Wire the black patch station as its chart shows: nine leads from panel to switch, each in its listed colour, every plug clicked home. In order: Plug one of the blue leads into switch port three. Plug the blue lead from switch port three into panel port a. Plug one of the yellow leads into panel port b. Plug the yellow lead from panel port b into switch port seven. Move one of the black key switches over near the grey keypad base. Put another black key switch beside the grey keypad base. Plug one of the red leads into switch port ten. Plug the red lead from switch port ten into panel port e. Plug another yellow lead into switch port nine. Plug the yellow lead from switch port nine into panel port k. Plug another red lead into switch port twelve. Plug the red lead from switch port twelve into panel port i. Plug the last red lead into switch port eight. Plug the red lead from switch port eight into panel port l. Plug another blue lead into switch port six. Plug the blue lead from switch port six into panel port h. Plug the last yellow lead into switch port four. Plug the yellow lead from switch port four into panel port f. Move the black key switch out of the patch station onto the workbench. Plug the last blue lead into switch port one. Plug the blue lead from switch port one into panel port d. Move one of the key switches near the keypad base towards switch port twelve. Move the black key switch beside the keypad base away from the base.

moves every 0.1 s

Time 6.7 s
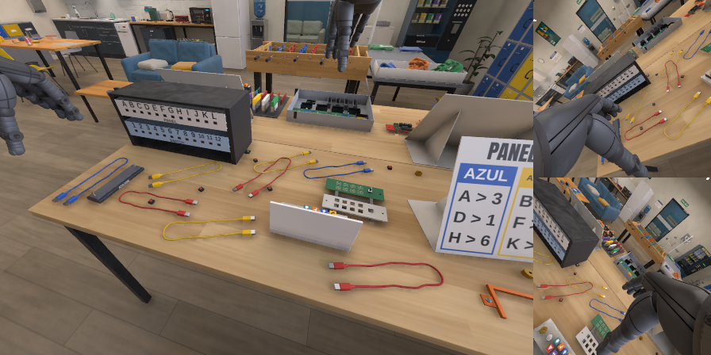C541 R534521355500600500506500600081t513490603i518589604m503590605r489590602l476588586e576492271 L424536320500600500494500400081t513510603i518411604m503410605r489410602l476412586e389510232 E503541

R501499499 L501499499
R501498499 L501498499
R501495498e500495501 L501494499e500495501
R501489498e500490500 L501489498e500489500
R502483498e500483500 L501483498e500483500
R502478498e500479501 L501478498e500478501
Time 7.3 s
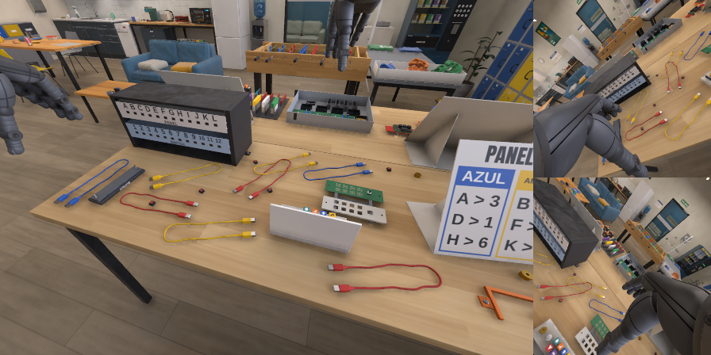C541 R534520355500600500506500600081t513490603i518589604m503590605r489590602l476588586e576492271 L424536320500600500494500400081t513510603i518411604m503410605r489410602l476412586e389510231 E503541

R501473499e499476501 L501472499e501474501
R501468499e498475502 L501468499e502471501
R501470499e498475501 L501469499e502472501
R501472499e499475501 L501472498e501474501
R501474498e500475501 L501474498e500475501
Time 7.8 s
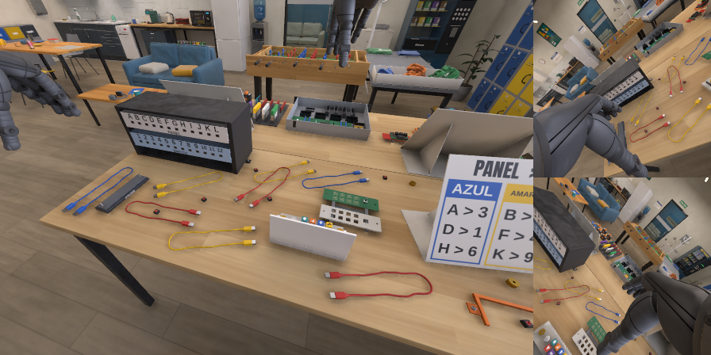C541 R534519355500600500506500600081t513490603i518589604m503590605r489590602l476588586e575492271 L424535320500600500494500400081t513510603i518411604m503410605r489410602l476412586e389509232 E503541

R501474498e500475501 L501474498e500474501
R501474498e500475501 L501474499e500474501
R501475499e500475501 L502474499e500474501
R502474499e500475501 L502474499e500474501
R502475499e500475501 L501475499e500474501
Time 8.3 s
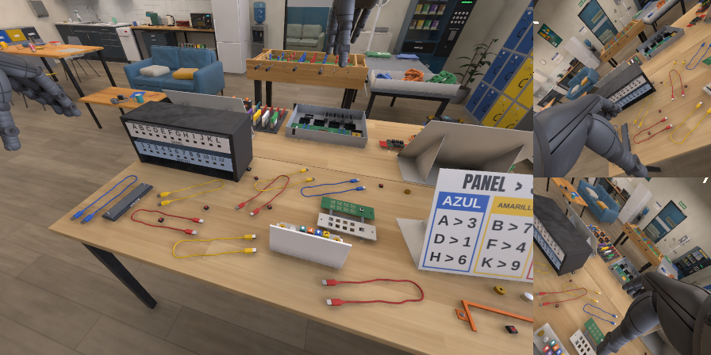C541 R534519355500600500506500600081t513490603i518589604m503590605r489590602l476588586e575492271 L424535320500600500494500400081t513510603i518411604m503410605r489410602l476412586e389509232 E503541

R501474498e500475501 L501474498e500474501
R501473498e499474501 L501473498e500474501
R501472498e499474501 L501472498e500473501
R501473498e499474501 L501472499e501473501
R501474499e500475501 L501473499e501473501
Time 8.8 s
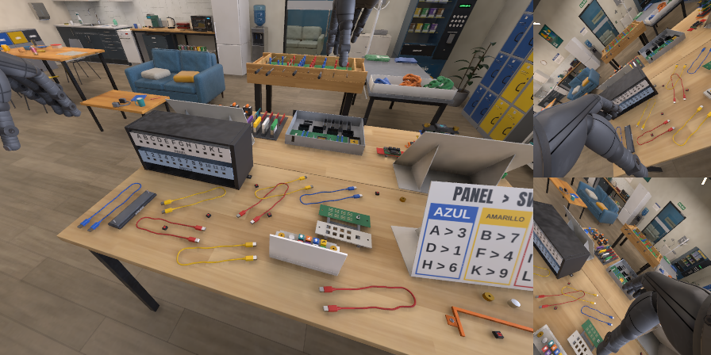C541 R534519355500600500506500600081t513490603i518589604m503590605r489590602l476588586e575492271 L424535320500600500494500400081t513510603i518411604m503410605r489410602l476412586e389509232 E503541

R501475499e500475501 L502474499e500474501
R502474499e500475501 L502474498e500474501
R502474498e500475500 L501474498e500474501
R502474498e500475500 L501475498e500475500
R501474498e500475501 L501474498e500474501
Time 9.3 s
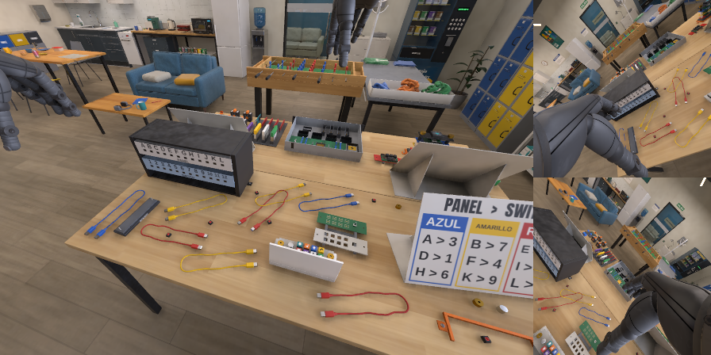C541 R534519355500600500506500600081t513490603i518589604m503590605r489590602l476588586e575492271 L424535320500600500494500400081t513510603i518411604m503410605r489410602l476412586e389509231 E503541

R501475498e500475501 L501475499e500474501
R501477499e501475501 L501477499e500475501
R502482499e501476500 L501481499e499477501
R502487499e501483500 L502487498e499484501
R501493498 L502493498
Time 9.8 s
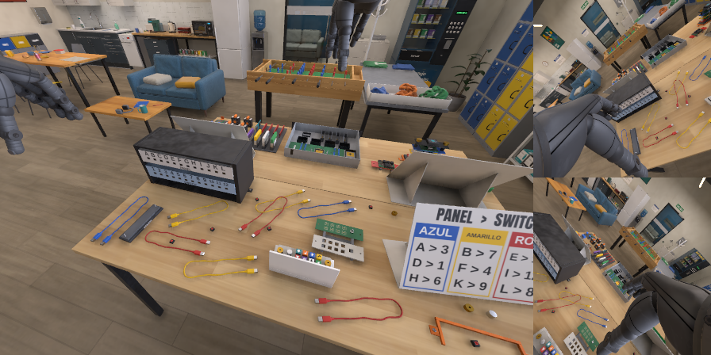C541 R534521355500600500506500600081t513490603i518589604m503590605r489590602l476588586e576492271 L424536320500600500494500400081t513510603i518411604m503410605r489410602l476412586e389510231 E503541

hold
hold
hold
E499501
L501498498 E495512
E489526
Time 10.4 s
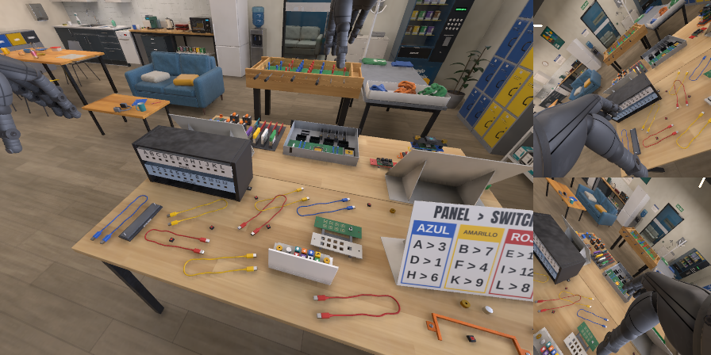C542 R532520356500600500505500600081t513490603i518589604m503590605r489590602l476588586e575492272 L424536319500600500495500400081t513510603i518411604m503410605r489410602l476412586e389510230 E503542

E486533
E489526
hold
hold
hold
hold
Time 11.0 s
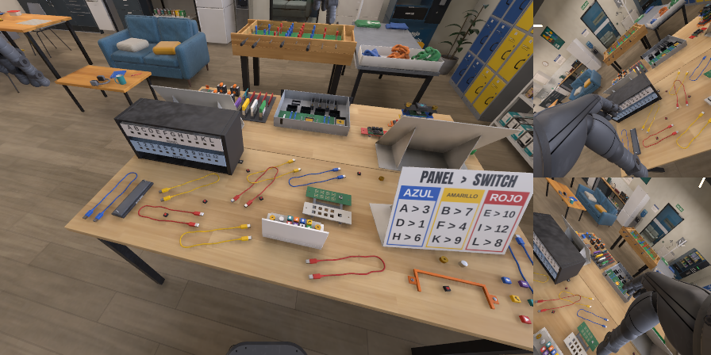C549 R527518358500600500500500600081t513490603i518589604m503590605r489590602l476588586e573490276 L420534317500600500500500400081t513510603i518411604m503410605r489410602l476412586e389508226 E500548

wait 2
E497500
E479500
E449500
E415500
E388500
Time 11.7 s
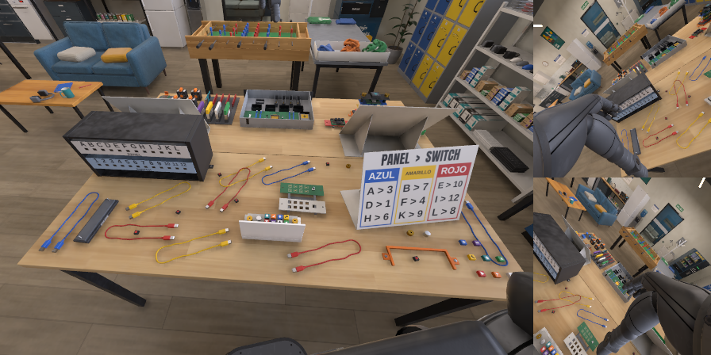C549 R497518360500600500477500597081t513490603i518589604m503590605r489590602l476588586e561490291 L402534295500600500523500403081t513510603i518411604m503410605r489410602l476412586e393508200 E487548

E376500
E381500
E403500
E438500
hold
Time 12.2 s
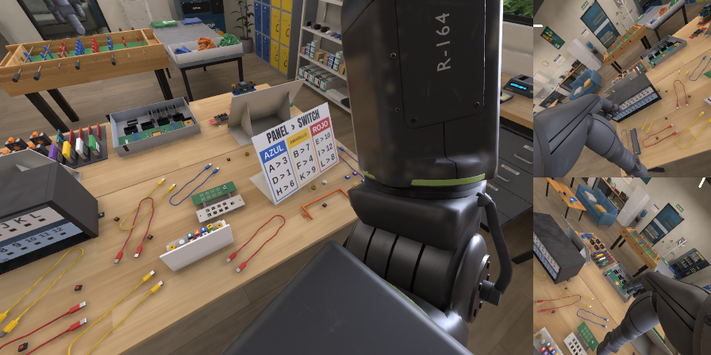C549 R432518339500600500431500573081t513490603i518589604m503590605r489590602l476588586e523490312 L383534235500600500569500427081t513510603i518411604m503410605r489410602l476412586e423508149 E456548

hold
hold
hold
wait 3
L500502500501500500500
L494508502503498499500
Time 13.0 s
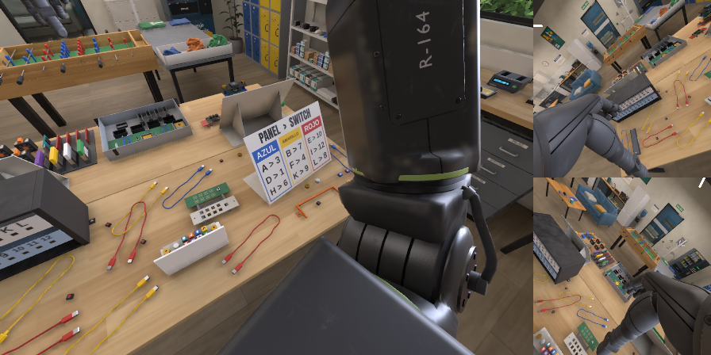C549 R430518338500600500429500571081t513490603i518589604m503590605r489590602l476588586e521490312 L383534233500600501571500429081t513510603i518411604m503410605r489410602l476412586e425508147 E455548

L486519505506496497500e483518498
L478531509510494495500e472531498
L473545514514493493500e464547497
L471558519517492491500e462559498
L474569525520491489500e462572500
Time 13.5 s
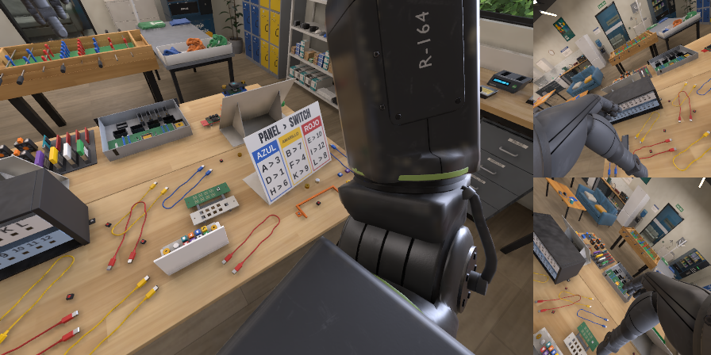C549 R430518338500600500429500571081t513490603i518589604m503590605r489590602l476588586e521490313 L372552239509598519577505437081t513510603i518411604m503410605r489410602l476412586e414522146 E455548

L482577532523490487500e466584503
L494580539525490485500e472591508
L507579544526491484500e482596513
L519573546526492483500e493596516
L529564547526493483500
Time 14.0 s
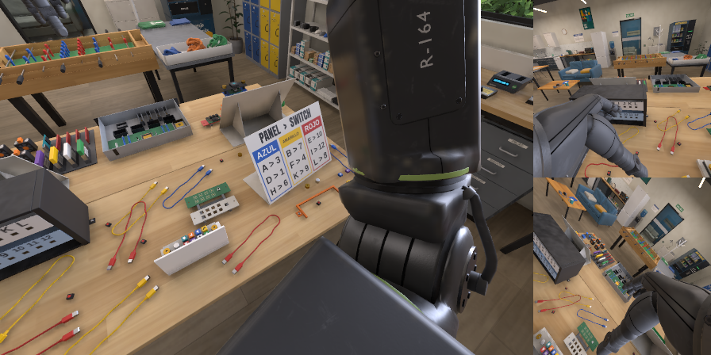C549 R430518338500600500429500571081t513490603i518589604m503590605r489590602l476588586e521490313 L372585258526579555587506450081t513510603i518411604m503410605r489410602l476412586e403561150 E455548

L535553544524494483500
L537540540522495484500
L535529533519496486500e518559519
L529519525515497489500e517543515
L521510516510498493500e512527510
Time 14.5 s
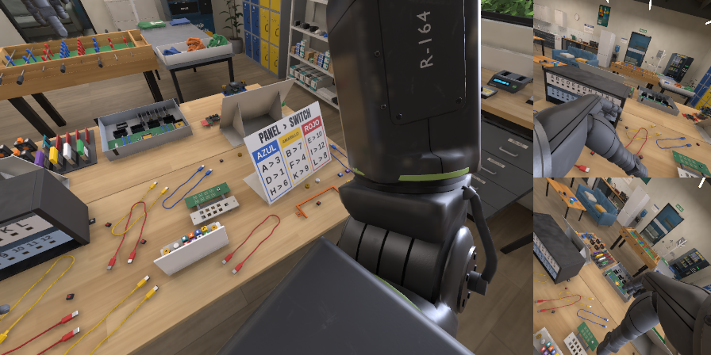C549 R430518337500600500429500571081t513490603i518589604m503590605r489590602l476588586e521490312 L386600273536553577590500457081t513510603i518411604m503410605r489410602l476412586e409591157 E455548

hold
hold
hold
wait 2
L502499500
L503498500
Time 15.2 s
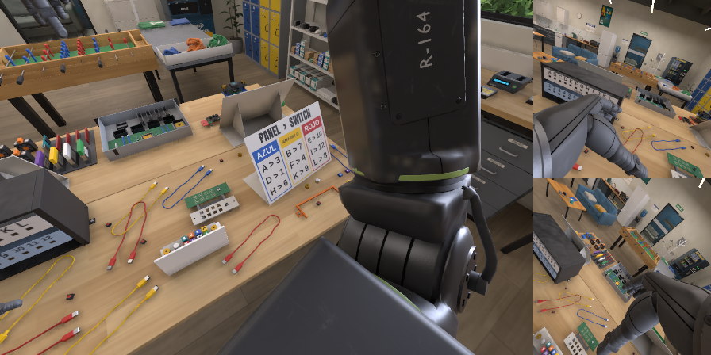C549 R430518337500600500429500571081t513490603i518589604m503590605r489590602l476588586e521490312 L388600275537550578591500458081t513510603i518411604m503410605r489410602l476412586e411594159 E455548

hold
hold
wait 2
R501502501
R499510502499500500500
R496524503497500500500e495513517
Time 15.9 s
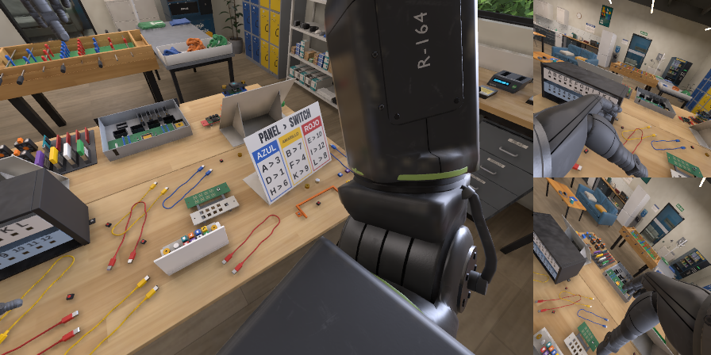C549 R429520338500600499429501571081t513490603i518589604m503590605r489590602l476588586e520490313 L388600275537550578591500458081t513510603i518411604m503410605r489410602l476412586e411594159 E455548

R493540505494500500500e494523528
R490555506492500501500e493533537
R489567505490500502500e494542542
R490575502489501505500e496552546
R492578499487502507500e500563548
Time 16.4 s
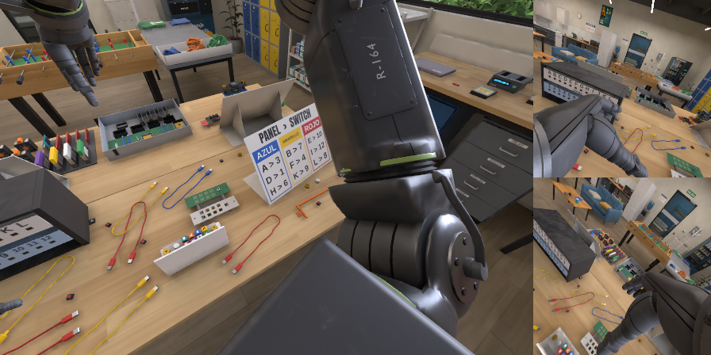C549 R424547339498599486430508571081t513490603i518589604m503590605r489590602l476588586e518504328 L388600275537550578591500458081t513510603i518411604m503410605r489410602l476412586e411594158 E455548

R496577497487504511500e506571546
R500573497486506514500e513578542
R506567497486508516500e520580535
R511558499486510518500e527579527
R516549502487512519500e533574518
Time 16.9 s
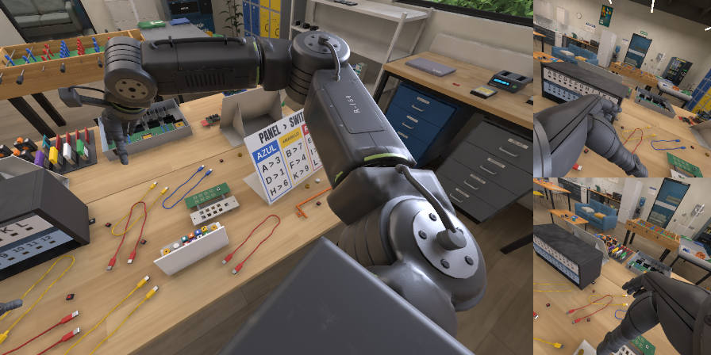C549 R424577337474591468436508576081t513490603i518589604m503590605r489590602l476588586e525537345 L388600275537550578591500458081t513510603i518411604m503410605r489410602l476412586e411594158 E455548

R521540505489514520500e539569511 Le499504502
R525532507491515519500e542560504 L502499499
R527523508493514517500e539551498
R526517508495513515500e537540495
R524512507497511512500e533531494
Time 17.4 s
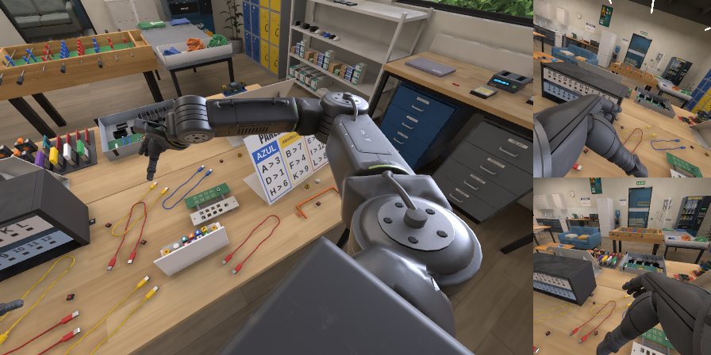C549 R433589341444576467452502588081t513490603i518589604m503590605r489590602l476588586e542563347 L388600275537550578591500458081t513510603i518411604m503410605r489410602l476412586e411595158 E455548

R520508506498508510500e527521494
R515505504499506507500e519514495
R509502502e511508497
R505501500
hold
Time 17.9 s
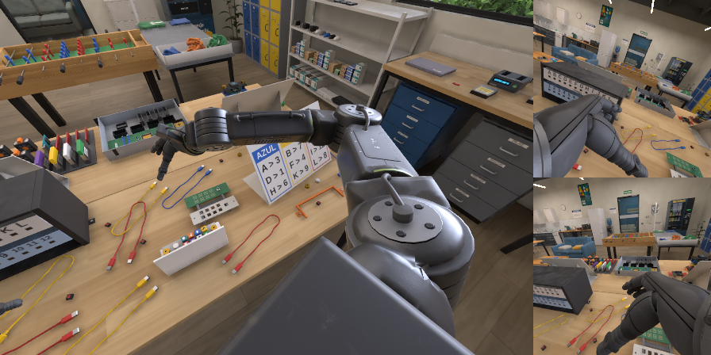C549 R438590343436571470458500591081t513490603i518589604m503590605r489590602l476588586e550568345 L388600275537550578591500458081t513510603i518411604m503410605r489410602l476412586e411594159 E455548

hold
hold
hold
hold
R502499498
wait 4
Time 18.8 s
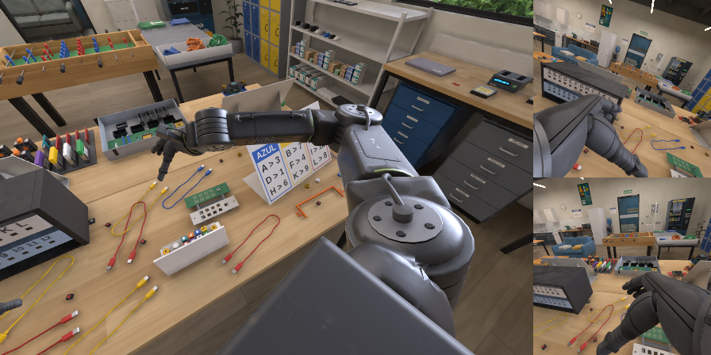C549 R438590342436571470458500591081t513490603i518589604m503590605r489590602l476588586e551568345 L388600275537550578591500458081t513510603i518411604m503410605r489410602l476412586e411594159 E455548

E512500
E538500
E572500
E603500
E622500
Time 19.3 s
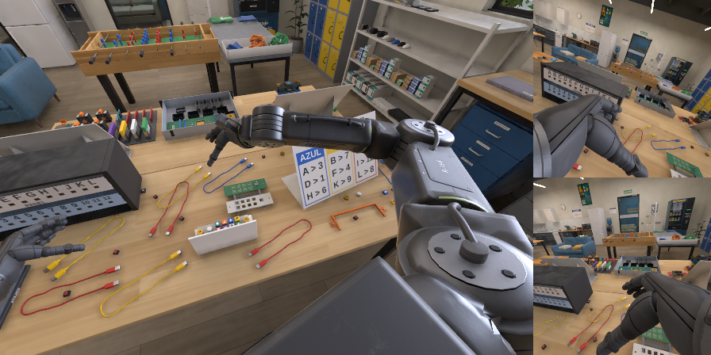C549 R475590357430571491488500599081t513490603i518589604m503590605r489590602l476588586e583568325 L407600308559550563573500432081t513510603i518411604m503410605r489410602l476412586e393594190 E473548

E623500
E608500
E576500
hold
hold
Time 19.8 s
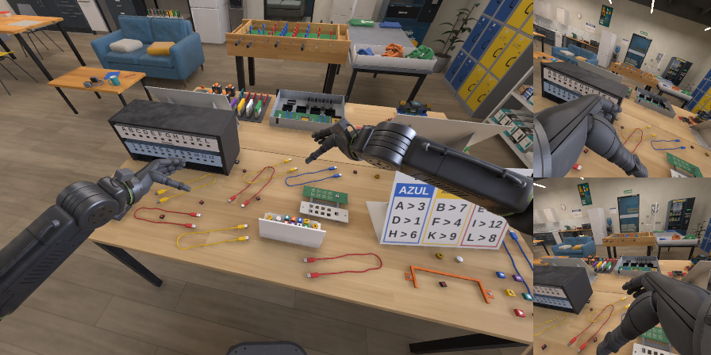C549 R534590356434571523533500594081t513490603i518589604m503590605r489590602l476588586e617568279 L451600343581550530535500406081t513510603i518411604m503410605r489410602l476412586e386594244 E499548

hold
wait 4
Lm500501500
Li498500500m500513500r500507501l500501501
Li497500500m500540488r500532497l501517506
Li496500500m501546471r501553476l505544499
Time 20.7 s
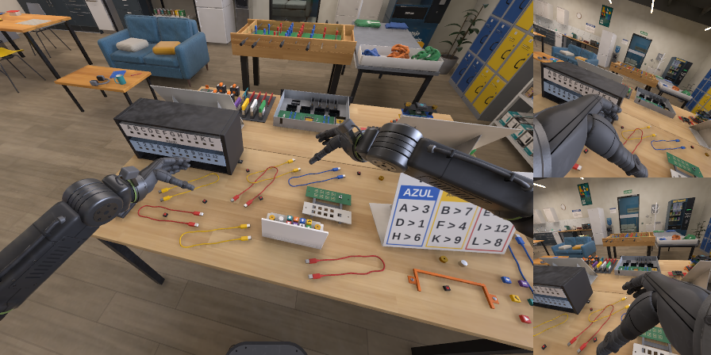C549 R536590356434571524534500594081t513490603i518589604m503590605r489590602l476588586e617568278 L452600343581550529534500406078t513510603i516411604m503428604r489421603l477417588e386594245 E500548

Li497500500m502535461r502546460l506552476
Lm502515469r501523459l504535460
Lr501504476
Ll500499486
Lr500499497l500499496
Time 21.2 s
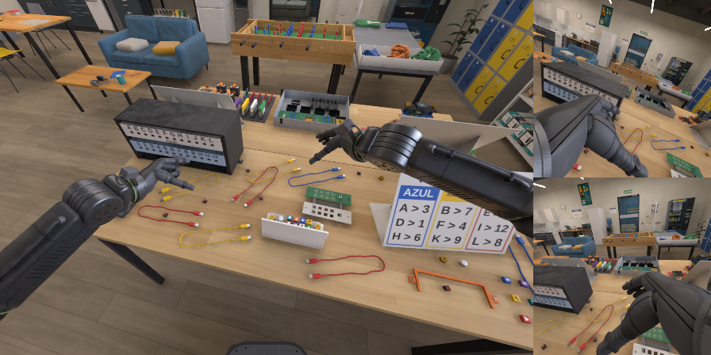C549 R536590356434571524534500594081t513490603i518589604m503590605r489590602l476588586e617568278 L452600343581550529534500406061t513511603i513412604m505463563r492466557l482467552e386594245 E500548

Rm500499500 Lr500500498
Ri498500500m500487500r500493501l500499501 Lr500500499
Ri497500500m500460488r500468497l501483506 Ll500500499
Ri496500500m501454471r501447475l505456499
Ri497500500m502465461r502455458l506448476
Rm502485469r501477462l504465460 Ll501500499
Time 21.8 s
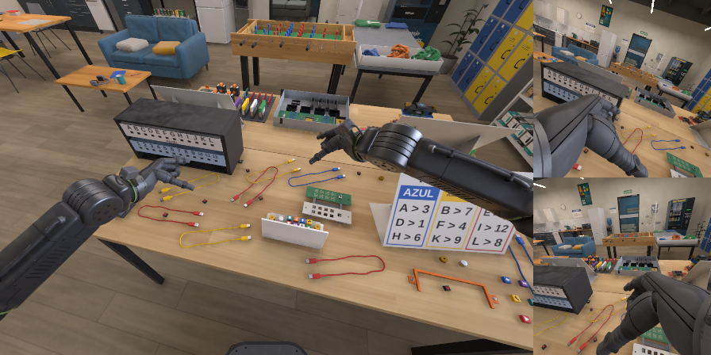C549 R536590356434571524534500594063t513490603i514589604m504541578r491538579l481544584e617568278 L452600343581550529534500406061t513511603i513412604m505463562r492466555l482467551e386594245 E500548

Rl501489469
Rl500501486
Rr501500498l500500495
Rr500501496l501500497 B501501501
Rr500501496 B503505503
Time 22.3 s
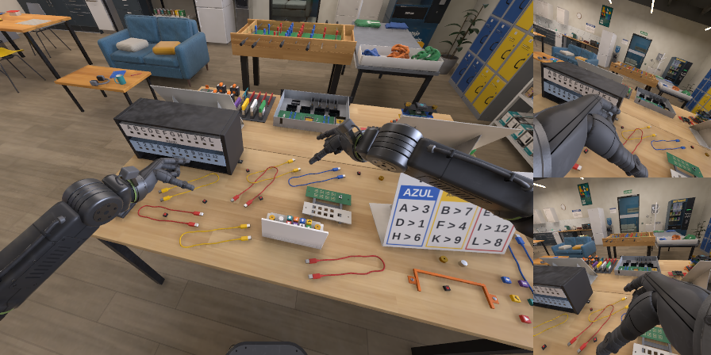C549 R536589356434571524534500594061t513489603i513588604m505537563r492533558l482533551e617568278 L452600343581550529534500406061t513511603i513412604m505463562r492466555l482467550e386594245 E500548

Rl500500499 B507511506
B512517510
B516523513
B519528516
B521533519
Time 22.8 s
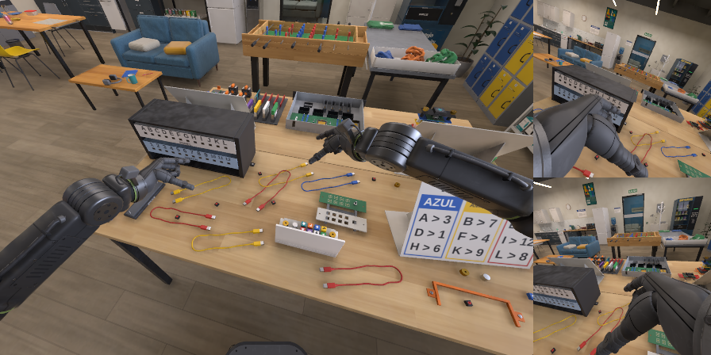C549 R535590356434571524534500594061t513489603i513588604m505537563r491534556l482533550e616568279 L452600344581550529534500406061t513511603i513412604m505463562r492466555l482467550e386594245 E500548

B524538522
B528543525
B530547527
B532550529
B534554531
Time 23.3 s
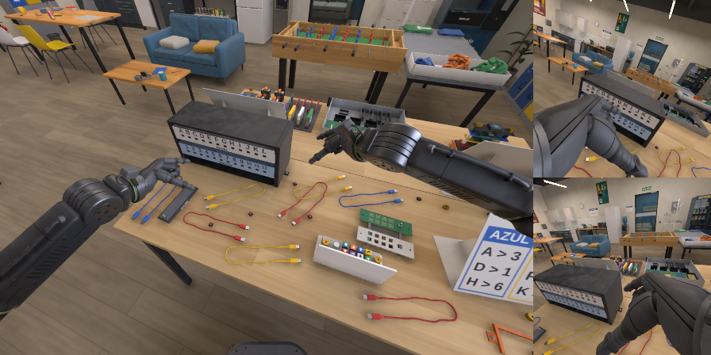C549 R535590356434571524534500594061t513489603i513588604m505537563r491534556l482533550e617568278 L452600343581550529534500406061t513511603i513412604m505463562r492466555l482467550e386594245 E500548

B537557532
B538558533
B538560534
B538561535
B539562536
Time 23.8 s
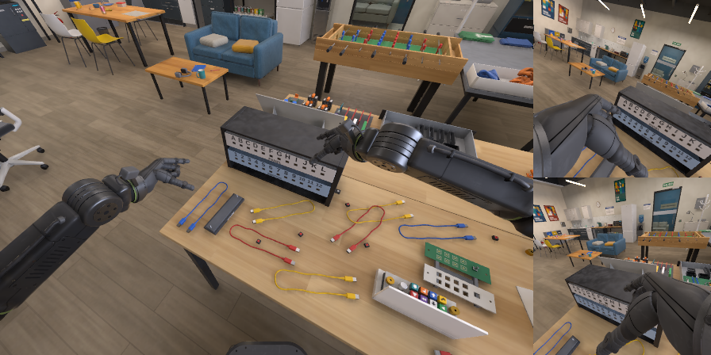C549 R536590356434571524534500594061t513489603i513588604m505537563r491534556l482533550e617568278 L452600343581550529534500406061t513511603i513412604m505463562r492466555l482467550e386594244 E500548

B539561536
B539561535
B538559534
B537558533
B535555531
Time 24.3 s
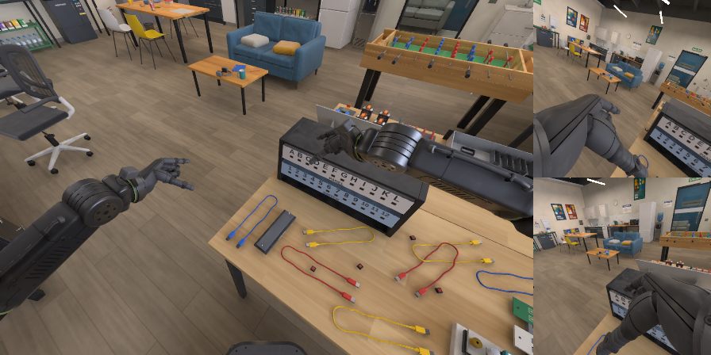C549 R536590355434571524534500594061t513489603i513588604m505537563r491534556l482533550e618568277 L453600343581550529534500406061t513511603i513412604m505463562r492466555l482467550e387594244 E500548

B533552530
B531548528
B529545526
B526541523
B523536521
